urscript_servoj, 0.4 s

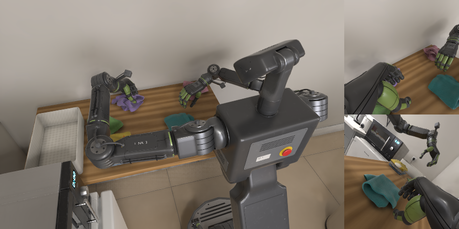R joints 62 12 -66 65 116 -66 -72, 469 104 961, -14 42 -90, -26 86 44, 37, tips 15 21 124, 21 72 125, 4 73 125, -12 73 122, -28 75 109. L joints 66 84 -53 97 112 -66 5, 453 374 1112, -11 -41 -91, -97 25 1, 47, tips 15 -16 124, 21 -78 125, 4 -77 125, -13 -78 122, -28 -80 109. Torso joints 467. Base. Camera -444 442 1863, 68 -19 -71, -29 -95 -3
servoj([1.0812, 0.2044, -1.1454, 1.1368, 2.0323, -1.1534, -1.2637]) # right
rq_move(158) # right
set_thumb([0.015, 0.021, 0.124]) # right
set_index([0.021, 0.072, 0.125]) # right
set_middle([0.004, 0.073, 0.125]) # right
set_ring([-0.012, 0.073, 0.122]) # right
set_little([-0.028, 0.075, 0.109]) # right
servoj([1.1535, 1.4607, -0.9191, 1.6981, 1.9525, -1.1603, 0.0836]) # left
rq_move(130) # left
set_thumb([0.015, -0.016, 0.124]) # left
set_index([0.021, -0.078, 0.125]) # left
set_middle([0.004, -0.077, 0.125]) # left
set_ring([-0.013, -0.078, 0.122]) # left
set_little([-0.028, -0.080, 0.109]) # left
set_torso([0.467])
set_base([0.000, 0.000, 0.0000])

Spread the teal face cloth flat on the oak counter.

servoj([1.0688, 0.1703, -1.1737, 1.0580, 2.0628, -1.1598, -1.3476]) # right
rq_move(156) # right
set_thumb([0.016, 0.021, 0.124]) # right
set_ring([-0.013, 0.073, 0.122]) # right
servoj([1.1552, 1.4605, -0.9180, 1.6994, 1.9520, -1.1621, 0.0861]) # left
set_middle([0.004, -0.078, 0.125]) # left
set_ring([-0.012, -0.078, 0.122]) # left
set_little([-0.028, -0.081, 0.109]) # left
set_base([0.000, 0.000, 0.0001])
